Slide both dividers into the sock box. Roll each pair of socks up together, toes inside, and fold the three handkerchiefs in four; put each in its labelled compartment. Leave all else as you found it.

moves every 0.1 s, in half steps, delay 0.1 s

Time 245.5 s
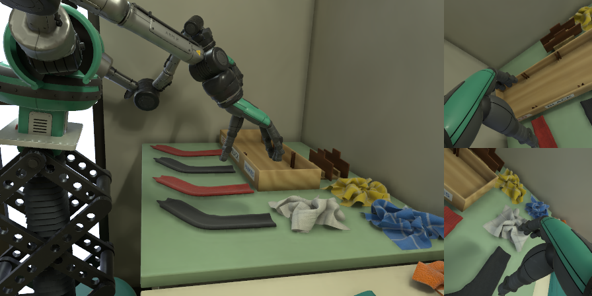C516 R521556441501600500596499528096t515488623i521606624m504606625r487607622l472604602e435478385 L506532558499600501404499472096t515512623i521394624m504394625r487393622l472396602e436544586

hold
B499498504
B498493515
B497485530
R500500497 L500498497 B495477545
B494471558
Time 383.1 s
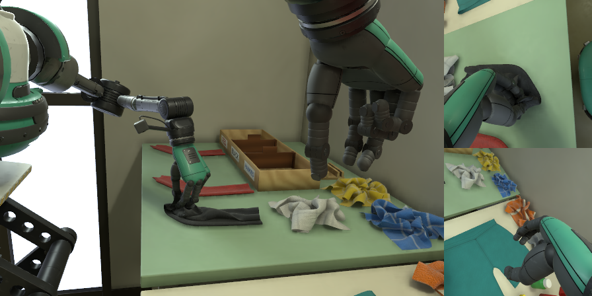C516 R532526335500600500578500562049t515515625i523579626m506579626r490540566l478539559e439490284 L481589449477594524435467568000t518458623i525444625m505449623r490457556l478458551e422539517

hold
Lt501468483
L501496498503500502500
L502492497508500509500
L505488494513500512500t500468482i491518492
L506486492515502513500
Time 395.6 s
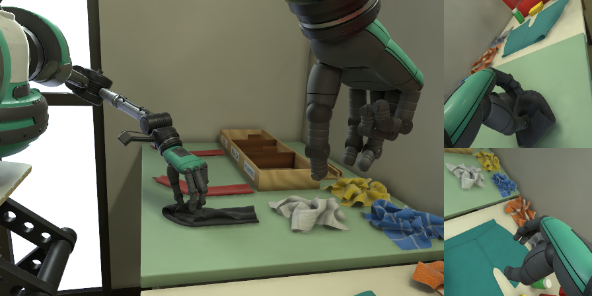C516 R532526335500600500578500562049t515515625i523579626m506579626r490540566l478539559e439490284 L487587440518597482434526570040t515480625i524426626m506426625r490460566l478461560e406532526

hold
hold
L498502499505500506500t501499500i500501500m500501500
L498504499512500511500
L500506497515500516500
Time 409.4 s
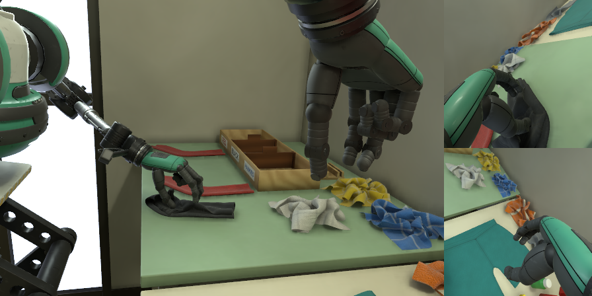C516 R532526335500600500578500562049t515515625i523579626m506579626r490540566l478539559e439490284 L483589448542591492411542518047t515484624i524421626m506422626r490460566l479461560e390542523

L503506502503492517500t500497500i500502500m500502499l500500499
L507506500504498525500t501487498i499507499m500507498r500500498l500500498
L506506499504500528500t500499501i500503500m500502500r500499500l501500500
L506506499503500530500t500496500i500504500m500503500r500500499l501500500
L506504499503500530500t500490498i500507499m500506499r500500497l500500498
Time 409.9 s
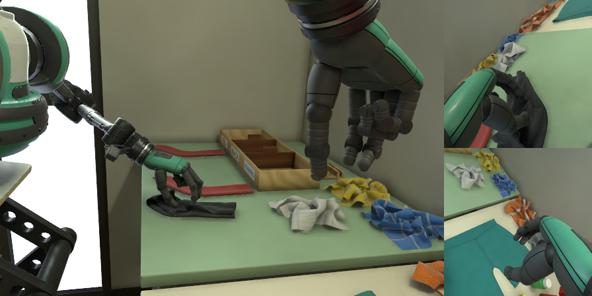C516 R532526335500600500578500562049t515515625i523579626m506579626r490540566l478539559e439490284 L483590449529596496405529512029t516473623i523429625m506430624r490460565l479461559e394545521

L506506499505500531500m500507498l500500497
L506506499504500528500t500494499m500505499
L506506499504500528500t500501500i500501500m500501500r500499500l501500500
L504504501504498528500t500508502i500496501m500496502r500500502l500500502
L503502500503500520500t499511502i501494501m500494502
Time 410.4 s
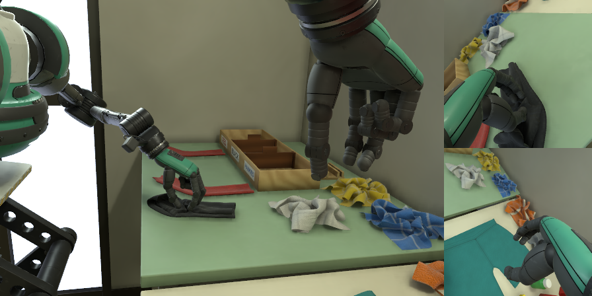C516 R532526335500600500578500562049t515515625i523579626m506579626r490540566l478539559e439490284 L483592449504600499401504512015t516465622i523435624m506436623r490460562l479461557e403547519

L501500498501500508500t499511502m500494501r500500502l500500502
Lt500509502i500496501m500495501r500500502
Lt500507501
L500502500i500498500m500496501
hold
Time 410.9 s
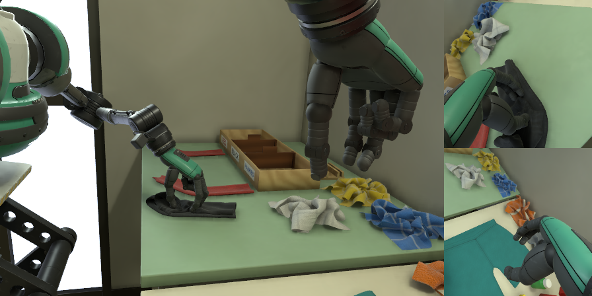C516 R532525335500600500578499562049t515515625i523579626m506579626r490540566l478539559e439490284 L483592449495600500401495511033t515477625i523429626m506430625r490460566l479461559e407548517

hold
Lm501497501
hold
L500504500
Lt500501500m500498501
Lt500495499i500502500m500501500r500500499
Lt501490498i500504499m499503499r500500497l500500497
Ll501500497
Lm500503500r500500497
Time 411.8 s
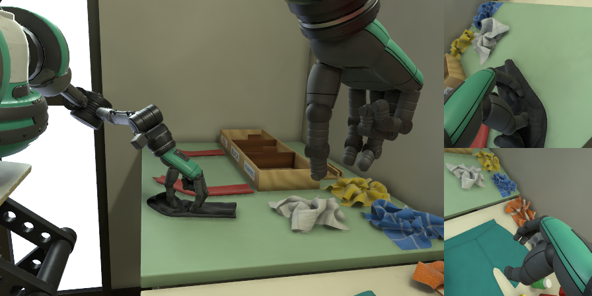C516 R532526335500600500578499562049t515515625i523579626m506579626r490540566l478539559e439490284 L483592449496600501401496511027t515473623i524431625m506431624r490460564l479461558e407549517

L500504500t500499500m500501500r500500497l501499498
Lt500502501i500500501m500500501l500500498
L497504500i500499501r500499498l500499498
Lt500502501l499500500
Lr500499501l500500501
Lr500500502l500501502
Lr500500502
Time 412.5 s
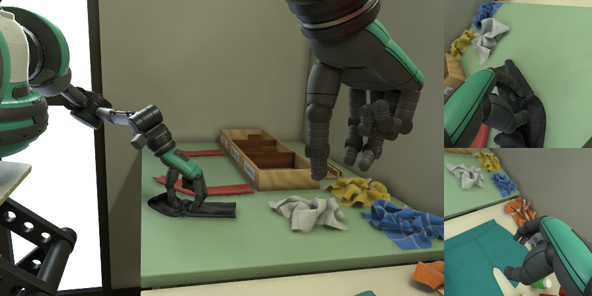C516 R532526335500600500578499562049t515515625i523579626m506579626r490540566l478539559e439490284 L483592449496600500401496511024t516471623i524432625m506433625r490459561l478460555e407548517

Lt500503500r500500502l500500502
Lt500503501
Lr500500502
Ll501500501
hold
L497504500498504489500
L494502501496508475500r500501501l500500501
L492498501493510465500t500503500m500499500
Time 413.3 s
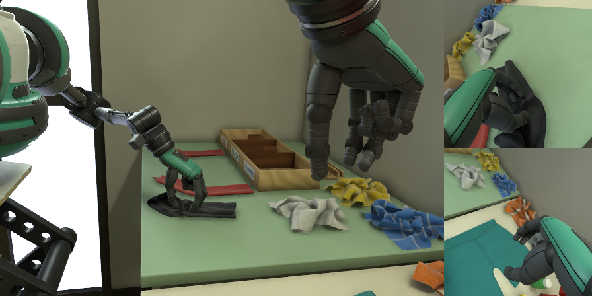C516 R532526335500600500578500562049t515515625i523579626m506579626r490540566l478539559e439490284 L483592448500600500401500513025t515472624i524432625m506433625r491459564l479460558e406548518

L492498501493510465500m500499500r500500501
L493498500493510465500
L493498500493512465500t499501501i500501500m500500501
L493500500493516475500t500497500i500502500m500501500
L494502501497520488500t500491498i499505499m500504499r499500498l500500498
